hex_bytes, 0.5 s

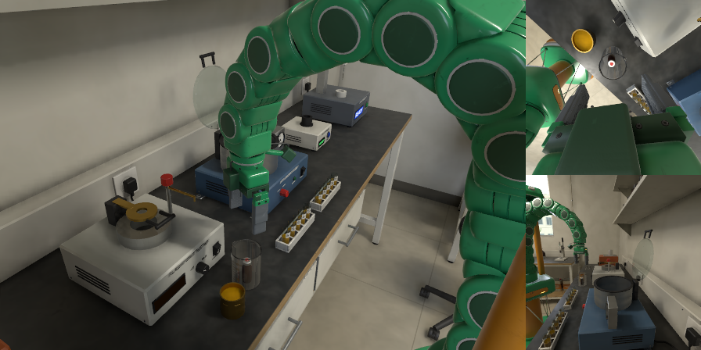R -23 462 658, 0 100 1, -50 -1 86, 94. Camera 653, 1 49 87, 100 -2 0

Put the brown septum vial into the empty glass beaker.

done
